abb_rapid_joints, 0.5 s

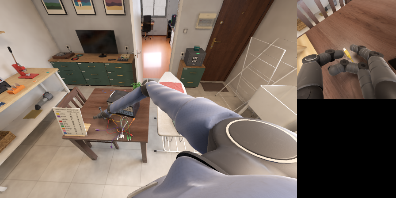R joints 70 15 -119 64 -5 -24 -145, 1025 25 795, 69 29 -66, 19 -96 -22, 0, tips 0 -19 162, 15 19 178, -15 -25 119. Torso joints 912. Base. Camera 129 -49 1732, 61 -39 -69, -54 -84 0
MoveAbsJ [69.9,15.3,-119.4,63.6,-5.2,-24.5,-145.1], vmax, fine, tool0;
g_MoveTo 0.0;
Set_thumb [0.0,-18.8,162.1];
Set_index [15.2,18.7,178.2];
Set_middle [-15.2,-25.4,119.3];
Set_torso [911.9];
Set_base [0.0,0.0,0.0];

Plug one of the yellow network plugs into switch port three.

MoveAbsJ [69.8,15.1,-119.4,63.2,-5.1,-24.3,-145.1], vmax, fine, tool0;
Set_thumb [0.0,-18.3,162.6];
Set_index [15.2,18.4,177.6];
Set_middle [-15.2,-25.4,119.2];
